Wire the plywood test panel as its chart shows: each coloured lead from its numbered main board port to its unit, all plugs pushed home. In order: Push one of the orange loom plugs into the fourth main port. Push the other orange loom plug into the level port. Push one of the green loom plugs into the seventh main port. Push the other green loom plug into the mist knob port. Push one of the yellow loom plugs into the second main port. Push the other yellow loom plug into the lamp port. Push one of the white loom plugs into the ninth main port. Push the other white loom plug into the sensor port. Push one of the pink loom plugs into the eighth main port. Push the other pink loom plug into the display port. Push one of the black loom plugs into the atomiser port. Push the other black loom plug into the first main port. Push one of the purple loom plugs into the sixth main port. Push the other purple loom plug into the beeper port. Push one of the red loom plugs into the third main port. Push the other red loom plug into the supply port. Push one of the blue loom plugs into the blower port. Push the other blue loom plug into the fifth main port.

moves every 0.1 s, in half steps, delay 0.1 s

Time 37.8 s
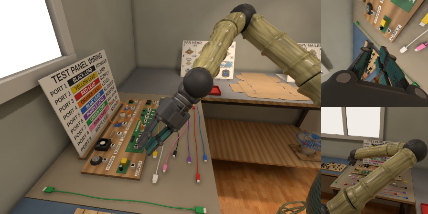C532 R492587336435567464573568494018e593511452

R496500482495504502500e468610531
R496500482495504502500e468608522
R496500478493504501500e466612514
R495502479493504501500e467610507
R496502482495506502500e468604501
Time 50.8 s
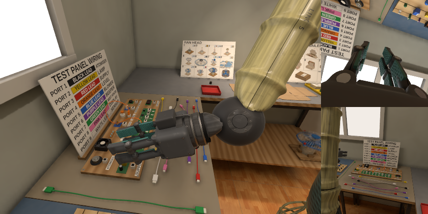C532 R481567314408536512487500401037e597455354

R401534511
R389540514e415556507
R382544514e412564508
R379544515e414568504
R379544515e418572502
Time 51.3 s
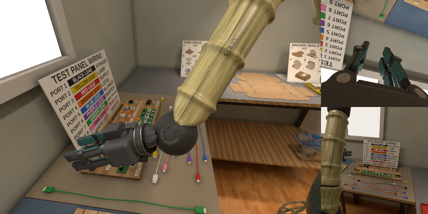C532 R453577318408536512487500401037e576468355

R384548514e420576501
R403564512e425578501
R427576509e430578504
R457580504e442570508
R478576502e455560508
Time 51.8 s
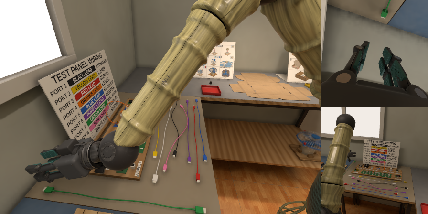C532 R425593321408536512487500401037e555489354

R491562500e466548505
R496546500e476534503
R498526499e487518502
R500512500e495510502
Re499502502
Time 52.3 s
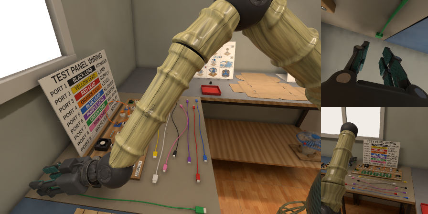C532 R421608321408536512487500401037e547500355

hold
hold
hold
R497514501502500501487
R493526501
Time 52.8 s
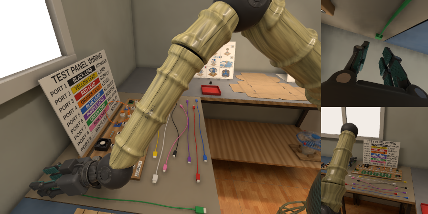C532 R421608322407536512487500401037e546500355

R493530501
R497522501
R500512500
R501508498
hold
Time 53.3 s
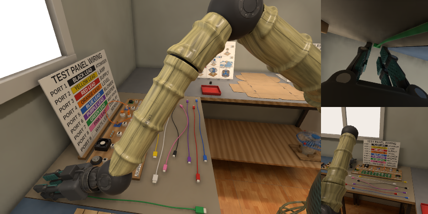C532 R420614322407535512487500401024e544505355

hold
R500504500499500497476
hold
hold
R501504498500500500500
hold
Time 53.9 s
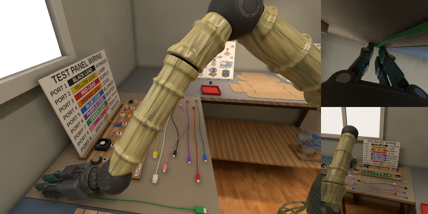C532 R420614322407536512487500401015e544505355

hold
R505484498
R513460498
R519432499e532448503
R524418497e542438502
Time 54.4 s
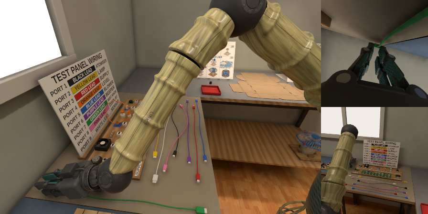C532 R421610322407536512487500401015e546502355

R538408497496506500500e555428499
R554410497487514502500
R570428501478522502500
R580456502471530503500
R593478504464538504500e537460511
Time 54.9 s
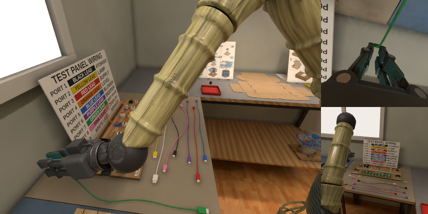C532 R434588321408536517478490403015e560483356

R602486504460542506500e534466518
R608488505458544507500e534468520
R611488504457546504500e534470520
R611488504457546504500e535470523
R613488505457546504500e536472526
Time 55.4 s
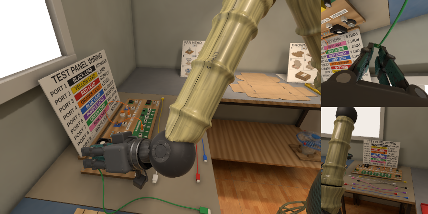C532 R462583322416542535447456428015e570473361

R612488507457546504500e535474532
R609488512457546504500e536476539
R597494535457546504500e536482560
R583502562457546504500e536492582
R555510588457546504500e529504604
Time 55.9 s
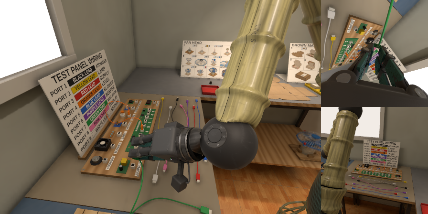C532 R491580326431555547430432477015e580466372

R529514604457546504500e526514618
R516518610457546504500e529524626
R515520612456544506500e536530630
R515516609456544506500e545536630
R515516609457544504500e552542629
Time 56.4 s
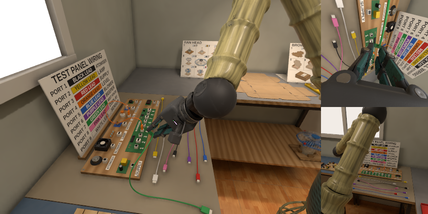C532 R500583354448572546436432535015e589470404

R515516609459544505500e558548626
R515516609459544505500e566554623
R515516609459544505500e573560620
R513516609456544506500e578568614
R511516608458544507500e580574606
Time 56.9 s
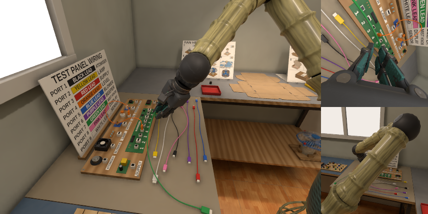C532 R504588384460586532464454581015e606485439

R508520606459542505500e574580596
R491532590461540505500e549576574
R472542571466536505500e519566551
R457546543473530504500e490548527
R454544523480522503500
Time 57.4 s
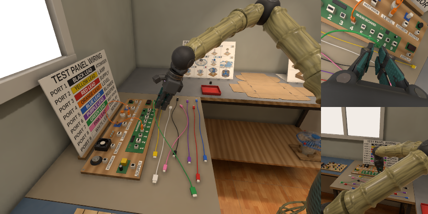C532 R502595410465593511501489599015e621505462

R460536508489512503500
R470526502496506503500
R482514500499502502500
R492508498
R496504498
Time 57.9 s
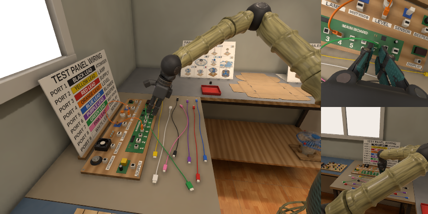C532 R493604414464593505513500599015e615509462

R496502498
hold
hold
R501500498
hold
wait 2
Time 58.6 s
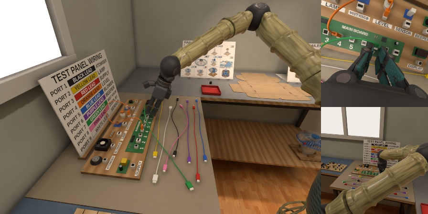C532 R492605414464593505513500599015e614510462

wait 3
R499504497
R499510497
R501512498
R501510498
R501512498e497510505
R500514500
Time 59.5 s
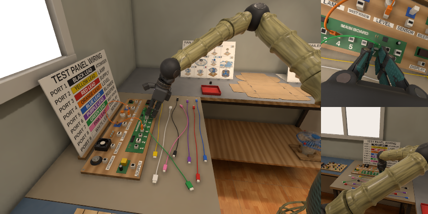C532 R492608414464593505513500599015e613510461

R502520501
R500526500
hold
hold
R500514500
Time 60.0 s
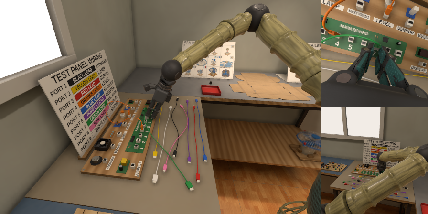C532 R492608414461592505513500599016e613511462

R500506500
R501506498498500495500
R501506498
hold
hold
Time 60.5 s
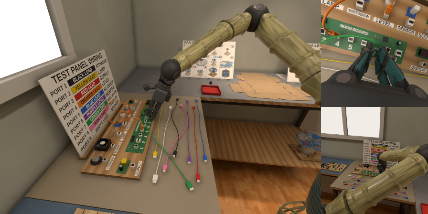C532 R492608414463593505513500599015e613511462

R501498498
R499494497
R501492498
R500496500
R500500500
R500504500
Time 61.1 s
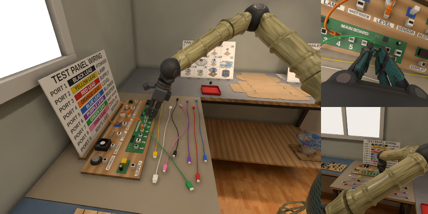C532 R492607414464593504513500599015e613510462

R500510500
R501514498
R501518498
R501524498
R500526500
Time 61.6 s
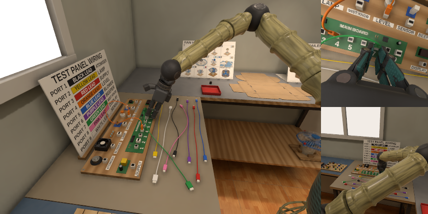C532 R492609414462592505513500599015e613510462

R500524500e490512502
R498514499e490510502
R501498498
R501494498
hold
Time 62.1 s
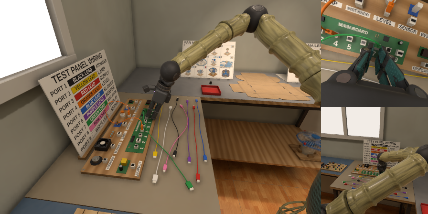C532 R492610414464593505513500599015e612511462

hold
R501498498
R501500498500500500510
R501500498500500500507
hold
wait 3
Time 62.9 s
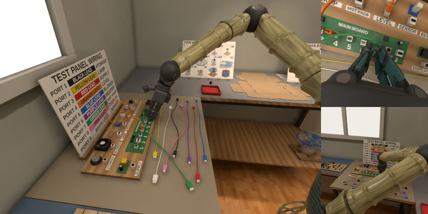C532 R492610414464593505513500599016e612511462

hold
hold
R501496498
R513480498
R528462494498502499500
R546450490493506492500e544494512
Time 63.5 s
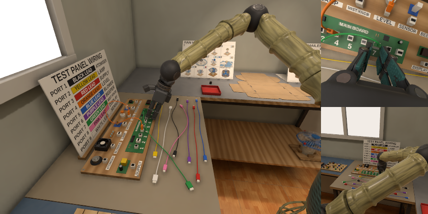C532 R493609414464593504513500599022e613511462

R559452486489510483500e543498513
R562462469482516475500e524496506
R558472445475520466500
R547484416470524459500
R532492397467526455500e443490475
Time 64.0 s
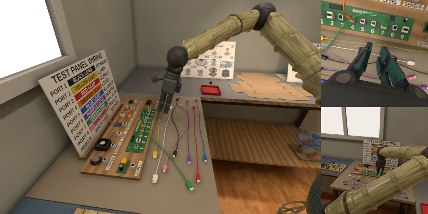C532 R508598407480598494526511596022e621509464

R523496388467526455500e433500473
R521500387465526455516e433508476
R520500389465528455500e436514480
R519500388465528455500e438524485
R518502389463528455500
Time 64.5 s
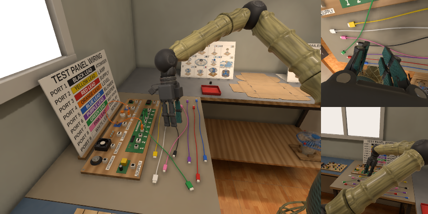C532 R516597378515593465555521581039e605508457

R519504390463528455500
R518506392464530456500e452548497
R518506392464528456500
R517508400464528456500
R516512409467526460500
